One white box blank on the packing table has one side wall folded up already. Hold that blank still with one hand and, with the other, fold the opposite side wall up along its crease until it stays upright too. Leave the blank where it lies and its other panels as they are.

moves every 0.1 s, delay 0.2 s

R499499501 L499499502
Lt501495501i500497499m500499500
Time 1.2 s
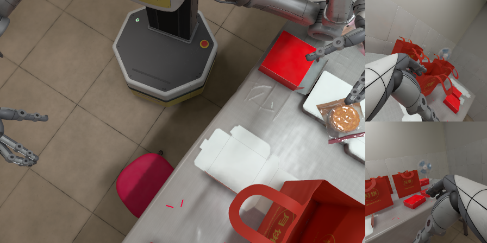C578 R411691285579557478499466406103t509490633i525612635m507613635r489613631e346725386 L581654309426541447446510583104t509510633i525388635m507387635r489387631e619722380

R500499502 Lt504473505i501484493m500490499r500496499
R500499502 Lt511435500i503469481m499475495r498487496
Lt517408479i503465474m499463487r495468484
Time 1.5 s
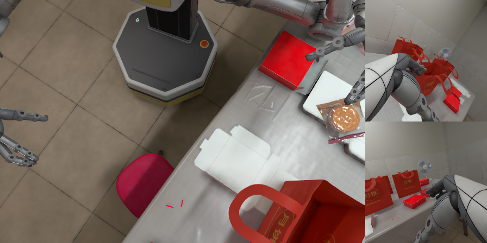C578 R411691285579557478499466406103t509490633i525612635m507613635r489613631e346725386 L581654309426541447446510583104t509509633i525387635m507387635r489387631e619722380

Lt517416465i503474478m498461478r494468482
Lt511449469i501487488m499478485r494473479
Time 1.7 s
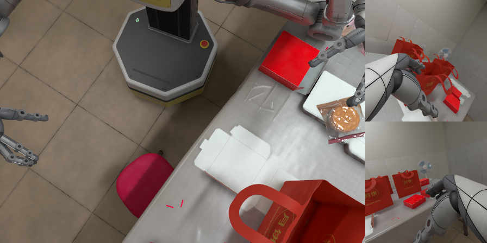C578 R411691285579557478499466406103t509490633i525612635m507613635r489613631e346725386 L581654309426541447446510583092t513482638i526371628m506375634r488381630e619722380

Lt504482485i501495494m499490491r497490491
Lt501495495i499500500m500498498
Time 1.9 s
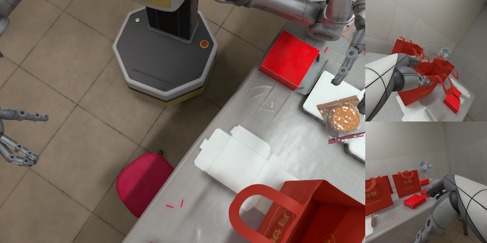C578 R411691285579557478499466406103t509490633i525612635m507613635r489613631e346725386 L581654309426541447446510583053t525419621i528352613m505348622r484357618e619722380

Lt499506500i492525519m499521513r501513511
Lt497521497i490560529m499578518r503557522
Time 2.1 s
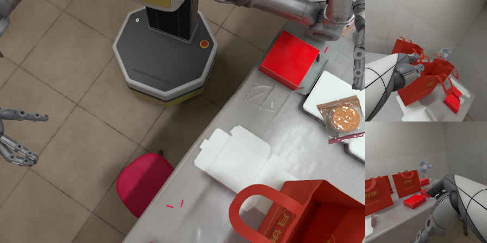C578 R411691285579557478499466406103t509490633i525612635m507613635r489613631e346725386 L581654309426541447446510583040t529400605i528348609m505339615r481346608e619722380

Lt494542488i492586521m501607482r506598497
Lt494545483i497565506m503583451r507590454
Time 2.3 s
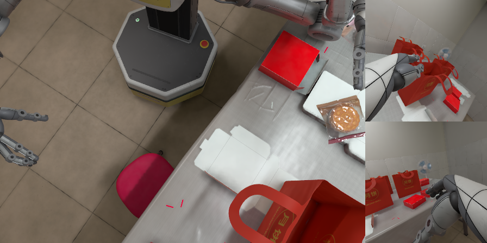C578 R411691285579557478499466406103t509490633i525612635m507613635r489613631e346725386 L581654309426541447446510583035t529400605i526355615m505343618r481349611e619722380

Lt498526482i501537498m502535452r505549444
Lt500508488
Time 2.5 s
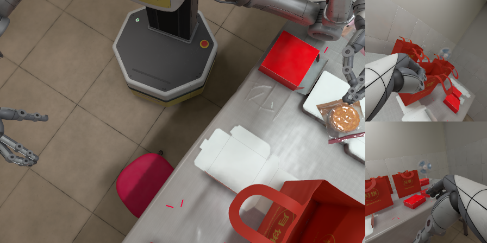C578 R411691285579557478499466406103t509490633i525612635m507613635r489613631e346725386 L581654309426541447446510583000t525423607i517405638m504418630r484408629e619722380

L500499501t500503498i500504499m500501494
Lt500503497i500504499r500500496
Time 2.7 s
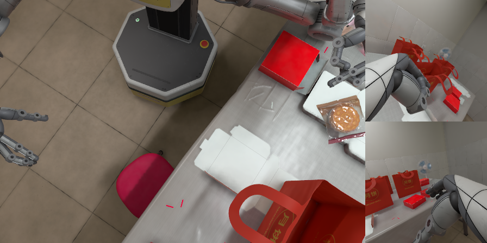C578 R411691285579557478499466406103t509490633i525612635m507613635r489613631e346725386 L581654309426541447446510583000t523448592i517439637m506452587r489456583e619722380

Rt501505501i500504499m500501500
Rt504527505i501516493m500510499r500504499 Li501505499
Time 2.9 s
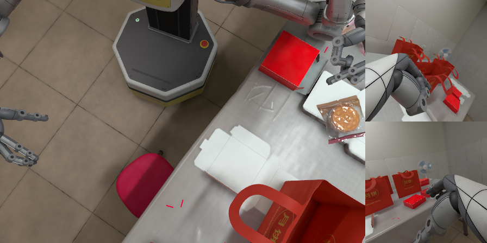C578 R411691285579557478499466406103t509490633i525612635m507613635r489613631e346725386 L581654309426541447446510583000t523450589i518442636m506453582r489457573e619722380

Rt511565500i503531482m499525495r498513496
Rt517593479i504536474m499537487r495532484
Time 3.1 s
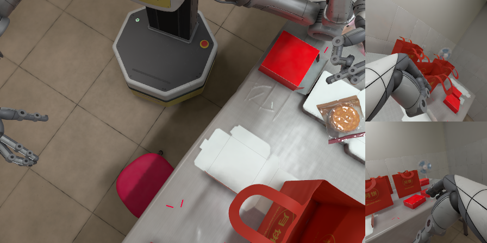C578 R411691285579557478499466406103t509491633i525613635m507613635r489613631e346725386 L582654309426541447446510583000t523452587i518445636m506453581r489457571e619722380

Rt517584465i503525479m498539478r494532482
Rt511550469i501511489m499521485r495527479
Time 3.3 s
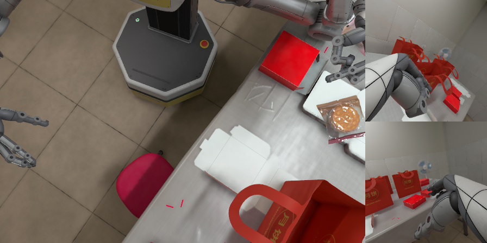C578 R411691285579557478499466406092t513518638i526629628m506625634r488618630e346725386 L582654309426541447446510583000t523452587i519448635m506453581r489457571e619722380

Rt505520483i500505494m499510491r497510491
Rt502507493i499501499m500502498
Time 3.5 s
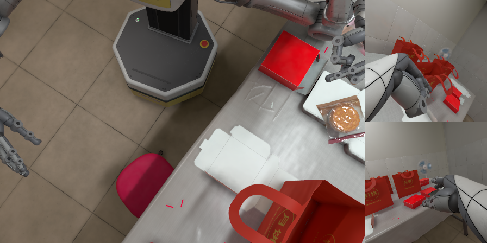C578 R411691285579557478499466406052t525582621i528649612m505652622r484643618e346725386 L582654309426541447446510583000t523452587i519448634m506453581r489457571e619722380

Rt499496499i493478517m499479514r500487511
Rt497479497i490441529m499420518r503444522
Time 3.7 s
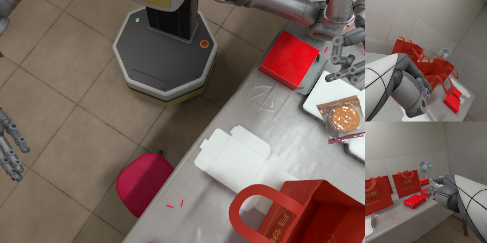C578 R411691285579557478499466406038t529600605i528651610m505661615r482654608e346725386 L582654309426541447446510583000t523452587i519448634m506453581r489457571e619722380

Rt494458490i492413522m501393481r506402497
Rt494455485i498430507m503417450r507410454
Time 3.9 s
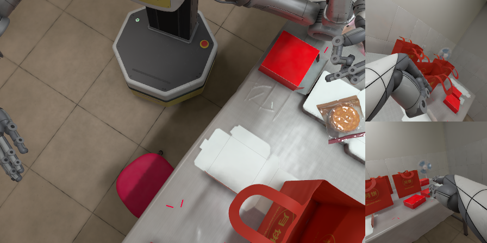C578 R411691285579557478499466406033t530602603i526646615m505657618r481650611e346725386 L582654309426541447446510583000t523452587i519448634m506453581r489457571e619722380

Rt497472483i501456497m502466452r506451446
Rt499488487m501494478r502489468
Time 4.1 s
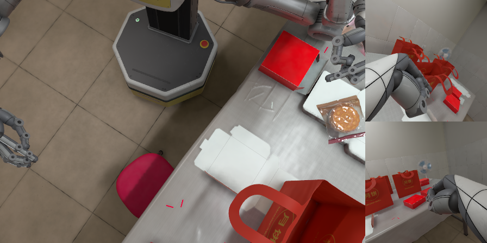C578 R411691285579557478499466406000t526579606i517597638m504581629r484592629e346725386 L582654309426541447446510583000t523452587i519448634m506453581r489457571e619722380

Rt500496497
Rt500498499i500497499m500500498r500500495
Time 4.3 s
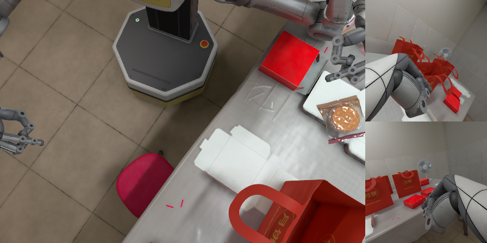C578 R411691285579557478499466406000t523554592i518560637m506548586r489544583e346725386 L582654309426541447446510583000t523452587i519448634m506453581r489457571e619722380

R499496501t500498498i500497499 L499496502
R499490501t500499498e501491499 L499490502e500491500
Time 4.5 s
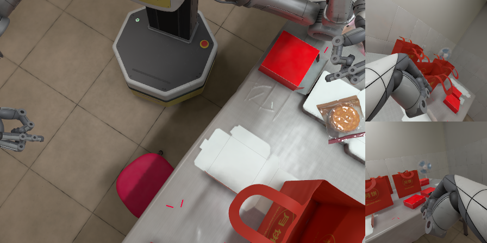C578 R411691285579557478499466406000t523549589i518554635m506547581r489543576e346725386 L581654309426541447446510583000t523452587i519448634m506453581r489457571e619722380

R500482501t500499498e501483500 L500482502e500483500
R500476502e501477499 L500475502e500477499
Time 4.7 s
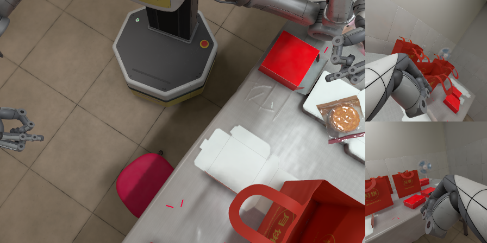C578 R411691285579557478499466406000t522549588i518553635m506547580r489543572e346725386 L581654309426541447446510583000t523452587i519448634m506453581r489457571e619721380

R500473502e500475498 L500472502e501474498
R499474501e500477498 L499474501e501476499
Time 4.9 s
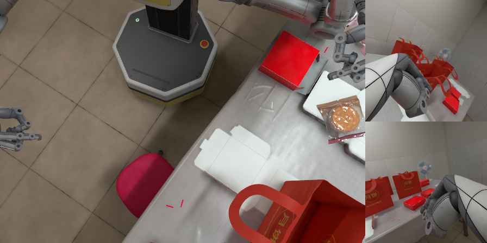C578 R411687284579557478499466406000t523548587i519552634m506547580r489543572e346721386 L581650309426541447446510583000t523452587i519448634m506453581r489457571e619718380

R499479501e501480499 L499479501e500480500
R499479502e501480500 L499479501e500480500
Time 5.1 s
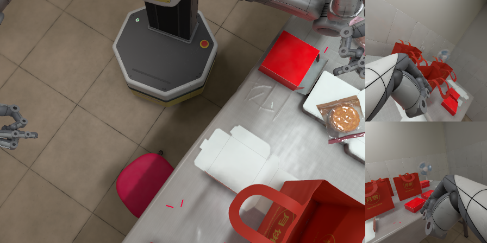C578 R411681285579557478499466406000t523548587i519552634m506547580r489543572e346715386 L582644309426541447446510583000t523452587i519448634m506453581r489457571e619712380

R500481502e501481500 L499480502e499482501
R500487502e501486501 L499487502e499488502
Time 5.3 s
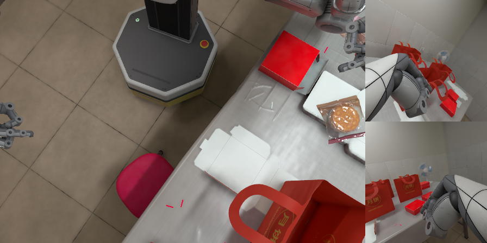C578 R411677284579557478499466406000t523548587i519552634m506547580r489543572e346711385 L582639309426541447446510583000t523452587i519448634m506453581r489457571e619707380

hold
R499499501
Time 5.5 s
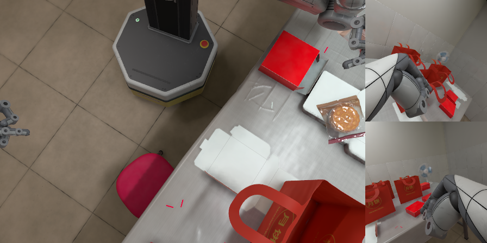C578 R411672285579557478499466406000t523548587i519552634m506547580r489543572e346706386 L581635309426541447446510583000t523452587i519448634m506453581r489457571e619703380

hold
hold
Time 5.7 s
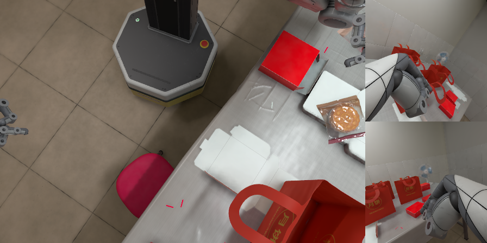C578 R411671285579557478499466406000t523548587i519552634m506547580r489543572e346705386 L581634309426541447446510583000t523452587i519448634m506453581r489457571e619702380

hold
R501499501
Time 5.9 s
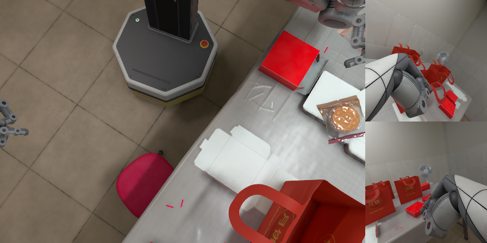C578 R411671285579557478499466406000t523548587i519552634m506547580r489543572e346705386 L581634309426541447446510583000t523452587i519448634m506453581r489457571e619702380

R508503496499499500500
R523510486497497501500e513501486
R544519476495494503500e523501476
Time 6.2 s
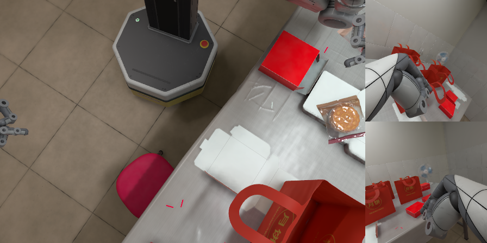C578 R412671285579557478499466406000t523548587i519552634m506547580r489543572e346705386 L581634309426541447446510583000t523452587i519448634m506453581r489457571e619702380

R566528469493491506500e535502466
R587537466490489508500e546503460
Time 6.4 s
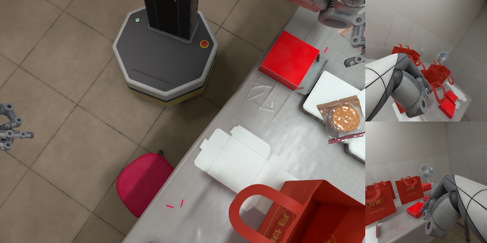C578 R416673282579557479501465406000t523548587i519552634m506547580r489543572e348705383 L581634309426541447446510583000t523452587i519448634m506453581r489457571e619702380

R605544470486488511500e556501458 L500498502
R618549480483486514500e564498459
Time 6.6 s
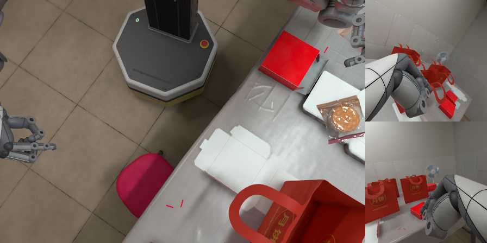C578 R430680275578560482509460409000t523548587i519552634m506547580r489543572e355706376 L581634309426541447446510583000t523452587i519448634m506453581r489457571e619702380

R625552492480484517500e570496463
R624553504477484519500e574495468
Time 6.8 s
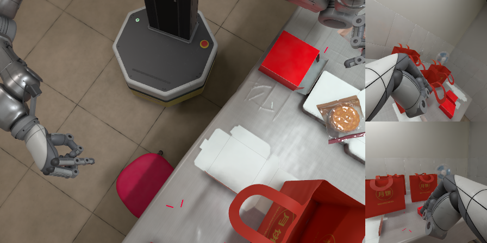C578 R452689267575564484521453414000t523548587i519552634m506547580r489543572e367706367 L582634308426541447446510583000t523452587i519448634m506453581r489457571e619702380

R616551515475483519500e572494476
R601546523476483517500e567493483
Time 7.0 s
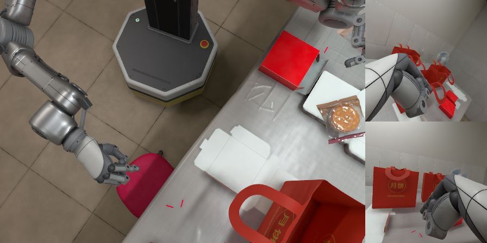C578 R478701264569571483537446425000t523548587i519552634m506547580r489543572e381704358 L582634309426541447446510583000t523452587i519448634m506453581r489457571e619702380

R582538525477485515500e558494490
R562529524480487512500
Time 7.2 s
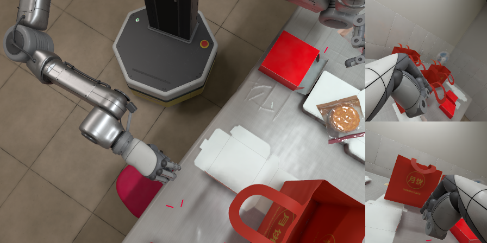C578 R504713266560577479555441441000t523548587i519552634m506547580r489543572e397703353 L582634309426541447446510583000t523452587i519448634m506453581r489457571e619702380

R542520519486490508500
R522511512492495504500
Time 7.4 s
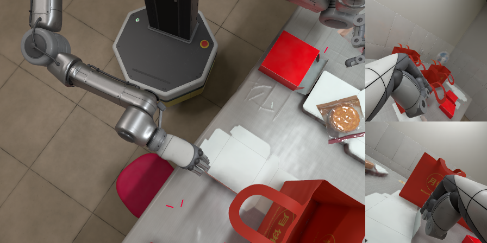C578 R522722271554579472568439458000t523548587i519552634m506547580r489543572e409701350 L582634309426541447446510583000t523452587i519448634m506453581r489457571e619701380

R507503505
hold
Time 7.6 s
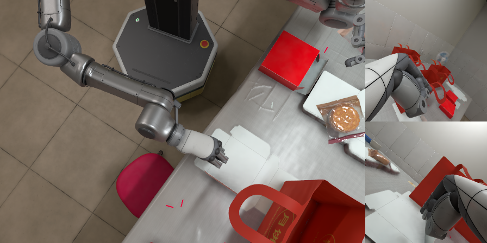C578 R532727275551580468575440471000t523548587i519552634m506547580r489543572e416700350 L582634309426541447446510583000t523452587i519448634m506453581r489457571e619701380

hold
hold
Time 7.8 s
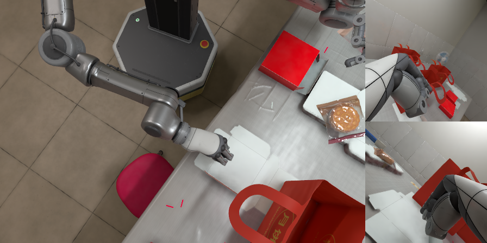C578 R534728276551579466576440473000t523548587i519552634m506547580r489543572e418702350 L582634309426541447446510583000t523452587i519448634m506453581r489457571e619701380

hold
hold
R499498503
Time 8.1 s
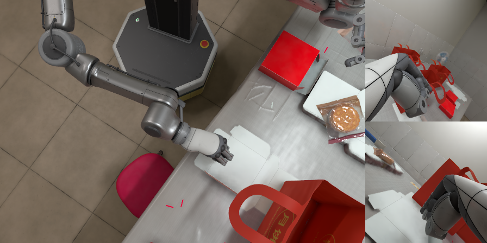C578 R534728276551579466576440473000t523548587i519552634m506547580r489543572e418702350 L582634309426541447446510583000t523452587i519448634m506453581r489457571e619701380

R499497503
hold
hold
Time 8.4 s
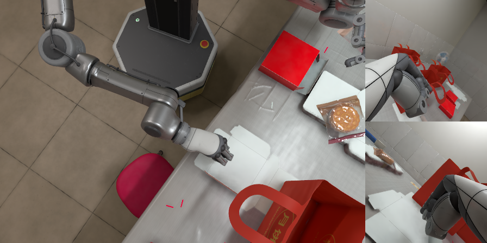C578 R534728276551579466576440473000t523548587i519552634m506547580r489543572e418702350 L582634309426541447446510583000t523452587i519448634m506453581r489457571e619701380

R499499502
L499500501
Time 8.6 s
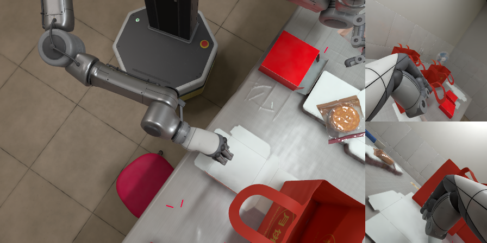C578 R534727276551579466576440473000t523548587i519552634m506547580r489543572e418702350 L582634309426541447446510583000t523452587i519448634m506453581r489457571e619701380

L497502499500502497500
L494507497500505493500
L490513494500508490500e501501506
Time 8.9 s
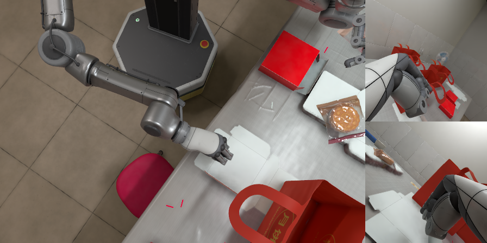C578 R534727276551579466576440473000t523548587i519552634m506547580r489543572e417702350 L581635309426541447446510584000t523452587i519448634m506453581r489457571e619702380

L487520491500510487500e502501510
L485525489499513484500e502502511
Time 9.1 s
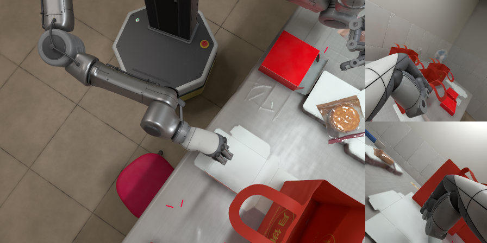C578 R534727276551579466576440473000t523548587i519552634m506547580r489543572e417702350 L580637307426546451451513586000t523452587i519448634m506453581r489457571e619702380

L484531488498516482500e502502512
L483537488497519480500e502501513
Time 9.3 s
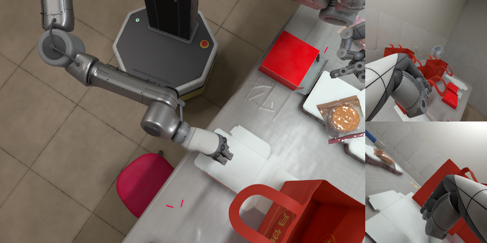C578 R534728276551579466576440473000t523548587i519552634m506547580r489543572e417702350 L577642305428554457460518590000t523452587i519448634m506453581r489457571e619702382

L484542489496521480500e503501517
L485546490494522480500e503500518
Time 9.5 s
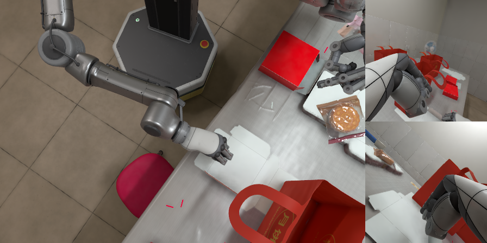C578 R534728276551579466576440473000t523548587i519552634m506547580r489543572e417702350 L574650302431563465475525594000t523452587i519448634m506453581r489457571e620702385

L486550492493523481500e503500519
L487553494491523483500e502499519
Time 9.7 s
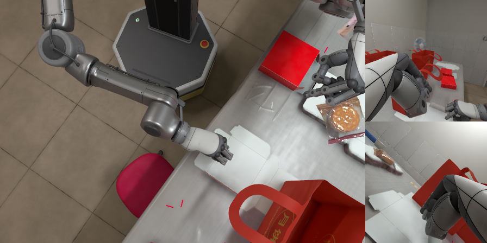C578 R534728276551579466576440473000t523548587i519552634m506547580r489543572e417702350 L570660300436572474495530595000t523452587i519448634m506453581r489457571e620702388

L490554495490522485500e502499519
L493555497489520487500e502497519
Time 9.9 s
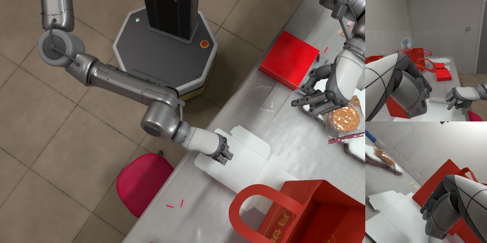C578 R534727276551579466576440473000t523548587i519552634m506547580r489543572e417702350 L568672298443580480516535592000t523452587i519448634m506453581r489457571e621701392

L495555500488518489500e502496521
L497553502487516490500e502496521
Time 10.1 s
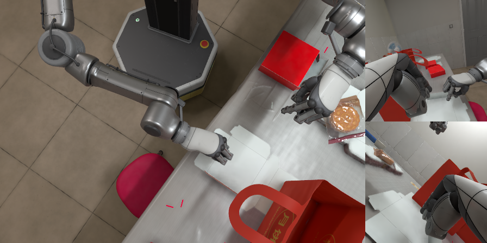C578 R534727276551579466576440473000t523548587i519552634m506547580r489543572e417702350 L566684297449584482535539585000t523452587i519448634m506453581r489457571e621701396

L499550504487513491500e501496518
L501546505488510492500e501495517
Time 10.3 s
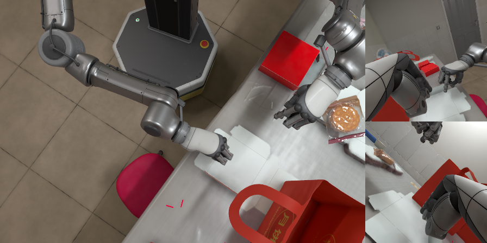C578 R534727276551579466576440473000t523548587i519552634m506547580r489543572e417702350 L565697297453586481548543576000t523452587i519448634m506453581r489457571e622700401

L503542506489508493500e501494515
L504537507490506494500e501494514
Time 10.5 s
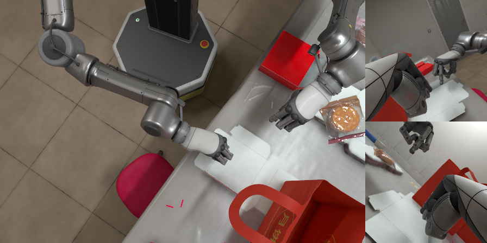C578 R534727276551579466576440473000t523548587i519552634m506547580r489543572e417702350 L565708297456587477558547567000t523452587i519448634m506453581r489457571e622700405

L504532507491505494500e500497510
L504525506493503495500e500497508
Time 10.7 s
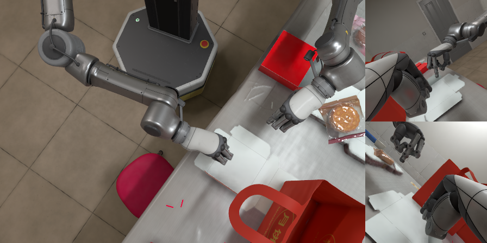C578 R534728276551579466576440473000t523548587i519552634m506547580r489543572e417702350 L566717298459587472564549559000t523452587i519448634m506453581r489457571e622698409

L503518505495502496500e501495506
L502512505497501497500e500498503
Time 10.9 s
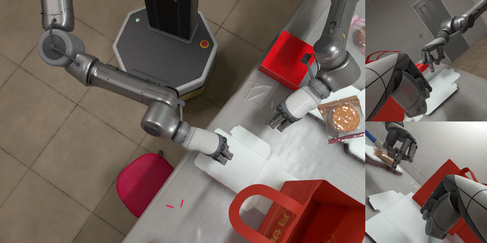C578 R534727276551579466576440473000t523548587i519552634m506547580r489543572e417702350 L567724299462586468567550554000t523452587i519448634m506453581r489457571e622698412

L501505503498501498500e500500501
hold
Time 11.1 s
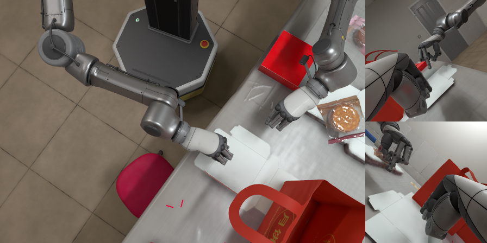C578 R534728276551579466576440473000t523548587i519552634m506547580r489543572e417702350 L568727300463586465569550552000t523452587i519448634m506453581r489457571e623696414

L499499501500500500500
hold
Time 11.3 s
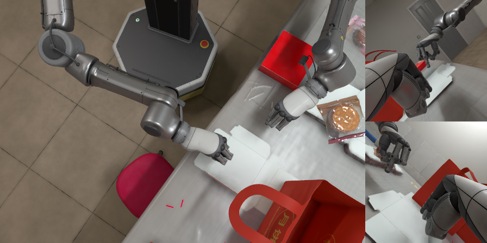C578 R534727276551579466576440473000t523548587i519552634m506547580r489543572e417702350 L569728300464586464570550551000t523452587i519448634m506453581r489457571e622696414

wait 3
L499497502
hold
L499498502
